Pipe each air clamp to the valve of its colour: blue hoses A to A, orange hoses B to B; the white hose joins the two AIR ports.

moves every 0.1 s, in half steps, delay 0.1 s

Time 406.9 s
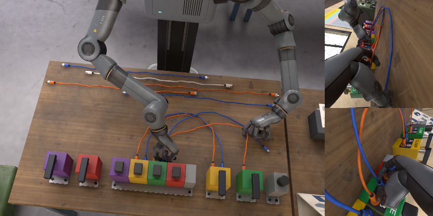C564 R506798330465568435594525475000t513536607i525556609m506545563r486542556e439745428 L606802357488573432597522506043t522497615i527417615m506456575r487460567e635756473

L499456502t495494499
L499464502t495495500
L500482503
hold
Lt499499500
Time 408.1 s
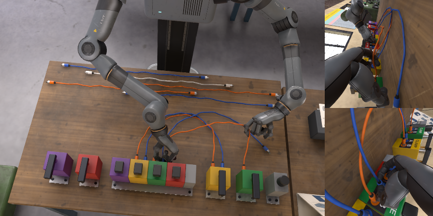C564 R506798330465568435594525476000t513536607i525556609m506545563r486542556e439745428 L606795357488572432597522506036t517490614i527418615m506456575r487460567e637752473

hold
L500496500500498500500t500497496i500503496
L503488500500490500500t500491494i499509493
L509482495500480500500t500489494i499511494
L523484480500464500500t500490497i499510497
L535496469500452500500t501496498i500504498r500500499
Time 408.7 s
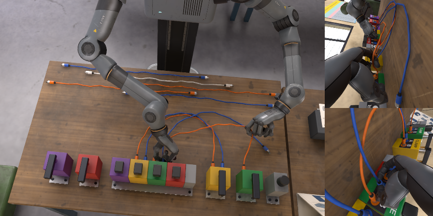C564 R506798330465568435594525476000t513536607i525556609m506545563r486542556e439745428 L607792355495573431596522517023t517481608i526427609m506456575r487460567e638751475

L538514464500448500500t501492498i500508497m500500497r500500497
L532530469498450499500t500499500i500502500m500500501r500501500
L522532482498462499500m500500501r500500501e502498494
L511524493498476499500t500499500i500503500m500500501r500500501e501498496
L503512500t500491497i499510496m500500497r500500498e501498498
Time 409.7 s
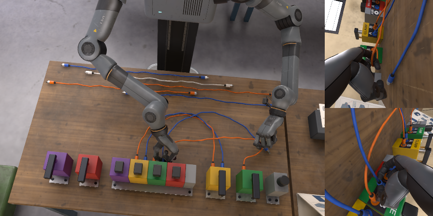C564 R506798330465568435594525476000t513536607i525556609m506545563r486542556e439745428 L617799347525572436580522556014t518475607i526432609m506456575r487460567e640748474

hold
L502504501t500497500i500503499
Rt514529479i499470470 L500520503t500495500i500506499
L500534503
L503536502i500505500
L502530501i500505500
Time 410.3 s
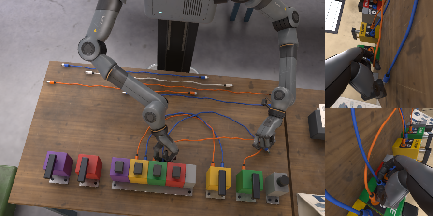C564 R506798330465568435594525476000t513536607i525556609m506545563r486542556e439745428 L617803347525572436580522556010t518472607i526434609m506456575r487460567e637752474

L500518503i500505500
Lt500499500i500505500
Lt500498501i499505500
Lt500497501i499505500
Li499506499
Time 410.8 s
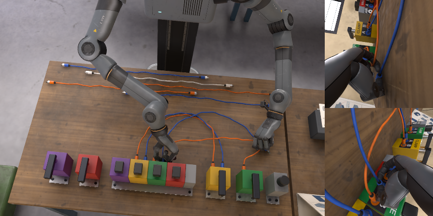C564 R506798330465568435594525476000t513536607i525556609m506545563r486542556e439745428 L617807347525572436580522556005t517470607i525440609m506456575r487460567e634756474

L502502504t500501500i499506500
L501492506500502503500t501496497i500505497m500500499r500500499
L498476506499508504500t502488494i499511493m500500497r500500497
L488448503497520510500t503482492i499515490
L475428496498532516500t502487495i499510494m500500497r500500497
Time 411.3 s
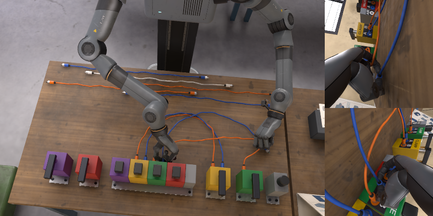C564 R506798330465568435594525476000t513536607i525556609m506545563r486542556e439745428 L616806348523573435580523555002t517469608i525444609m506456574r487460566e635755475

L461426475497538520500t503490496i499509495m500500497r500500497
L452432450496542522500t504488495i499511494m500500497r500500497
L451452429496544525500t504486494i499513492m500500497r500500497
R504500508 L458472424497540523500t504484493i499514491m500500497r500500497
L469488438498528516500t505482491i499516489m500500497
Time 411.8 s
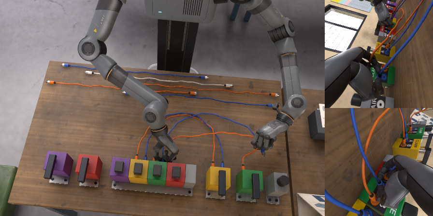C564 R506798330465568435594525476000t513536607i525556609m506545563r486542556e439745427 L605788338485571431589540523001t515468608i525445609m506456569r487460561e632756460

L485498463498516509500t505480490i498518488m500500497r500499498
L495502486m500500497r500499498
R504500508 L501500498t505484493i499514491m500500497
Lt505489496i499510494m500500497r500499498
Lt505490496
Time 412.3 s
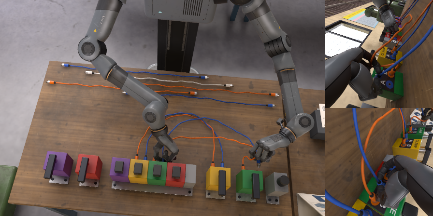C564 R506798330465568435594525475000t513536607i525556609m506545563r486542556e439745428 L600787329469568434587548509000t513466607i525445610m506455565r487459557e627756445

Lr500499499
L499498502t505490496r500499500
hold
hold
L498508503504500498500
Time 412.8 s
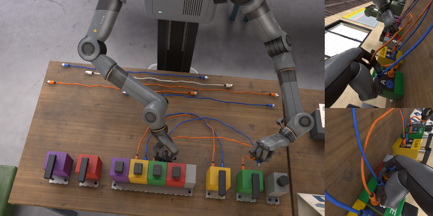C564 R506798330465568435594525476000t513536607i525556609m506545563r486542556e439745428 L600787329469568434587548509000t513466608i525445610m506455563r486457556e627756445

L495520504511502499500
L493530502518502499500
L492536501521502499500
L488534496517502498500
L490530490511502499500
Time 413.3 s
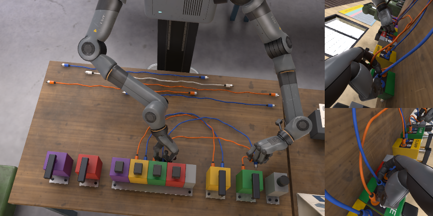C564 R506798330465568435594525476000t513536607i525556609m506545563r486542556e439745428 L599792329469575441588546513000t513466608i525445610m506455563r486457556e626754441

L493518487506500499500
L496506489503500500500
L499500492
L501498493498500499500
L500498497487496500500
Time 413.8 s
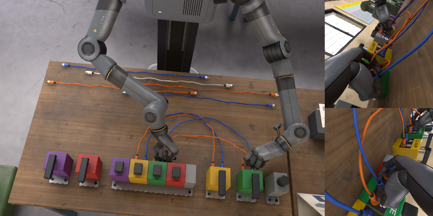C564 R506798330465568435594525476000t513536607i525556609m506545563r486542556e439745428 L597798326469580448588545516000t513466608i525445610m506455563r486457556e623753435

L500498500473492502500t505489495
L502498501476492502500t505487494i499512492
L503498500487496500500t505485493i499514490
Lt505487494i499513492
L500498500t505485493i499515490
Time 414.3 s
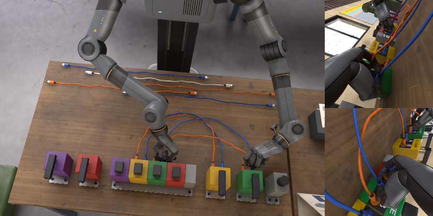C564 R506798330465568435594525476000t513536607i525556609m506545563r486542556e439745428 L597797325471571436587547513000t514466608i525445610m506455563r486457556e622757440

Lt506483492i499516489
Lt506482491i499518488
Lt507479488i499520484
L500498497t509470480i498527475m500500501
L499498494t510467477i498529472
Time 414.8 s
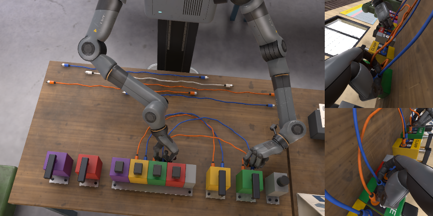C564 R506798330465568435594525476000t513536607i525556609m506545563r486542556e439745428 L597797325471571436587547513000t514466608i525445611m506455563r486457556e622757440

L499498489i498529471
R504500508 L494496485i498530471
L494494485
R504500508
R502500507 L493492489
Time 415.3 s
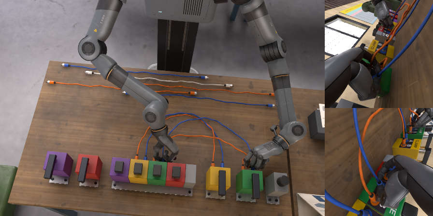C564 R507798330465568435594525476000t513536607i525556609m506545563r486542556e439745427 L597798325472571436587547513000t511464607i525445610m506455564r486457556e621757439

hold
L491492488
L490492487499494507500
L491490485499486514500
L490490480497488513500
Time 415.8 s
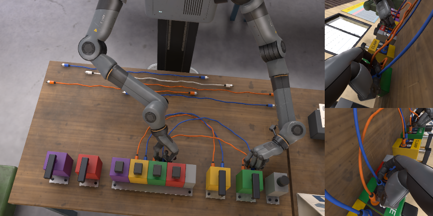C564 R506798330465568435594525476000t513536607i525556609m506545563r486542556e439745427 L597798324471571436586549515000t511464607i525445610m506455564r486457556e621758439

L488490473
L489490471
L492490478499500502500i498528474m500500499
L494490485
L495488494
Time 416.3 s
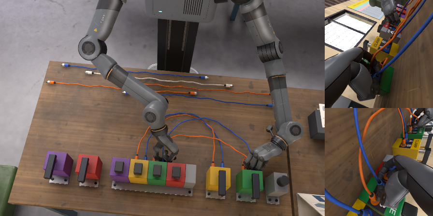C564 R506797330465568435594525476000t513537607i525557610m506545563r486542556e439745427 L596799323471569434582554520000t509464606i525446609m506455563r486457556e619759440

L495488496
R502500507
R502500507 L494490495
R504500505 L495490496
hold
